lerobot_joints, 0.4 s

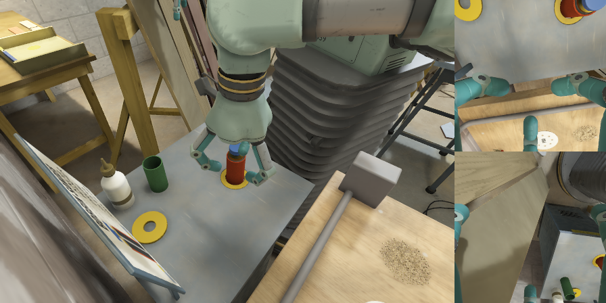R joints -9 134 12 118 -74 83 95, 359 -362 306, 0 0 -100, 0 100 0, 142, tips 0 -82 147, 71 41 147, -71 41 147. L joints 116 36 -116 92 -98 96 -119, 529 215 213, 0 0 -100, -76 -65 0, 51, tips 0 34 134, 29 -17 134, -29 -17 134. Torso joints 261. Base. Camera 677 446 523, -35 -62 -71, -88 48 1
{"right_j1.pos": -8.7, "right_j2.pos": 134.5, "right_j3.pos": 11.5, "right_j4.pos": 118.1, "right_j5.pos": -73.9, "right_j6.pos": 83.5, "right_j7.pos": 95.1, "right_grip.pos": 100, "right_thumb_x.pos": 0.0, "right_thumb_y.pos": -81.8, "right_thumb_z.pos": 146.7, "right_index_x.pos": 70.7, "right_index_y.pos": 40.8, "right_index_z.pos": 146.7, "right_middle_x.pos": -70.7, "right_middle_y.pos": 40.8, "right_middle_z.pos": 146.7, "left_j1.pos": 115.9, "left_j2.pos": 35.9, "left_j3.pos": -115.7, "left_j4.pos": 92.4, "left_j5.pos": -98.3, "left_j6.pos": 95.5, "left_j7.pos": -118.7, "left_grip.pos": 36, "left_thumb_x.pos": 0.0, "left_thumb_y.pos": 33.5, "left_thumb_z.pos": 134.2, "left_index_x.pos": 28.9, "left_index_y.pos": -17.0, "left_index_z.pos": 134.3, "left_middle_x.pos": -29.5, "left_middle_y.pos": -16.5, "left_middle_z.pos": 134.4, "t1.pos": 261.3, "forward.pos": 0.0, "left.pos": 0.0, "turn_left.pos": 0.0}

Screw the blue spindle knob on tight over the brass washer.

{"done": true}
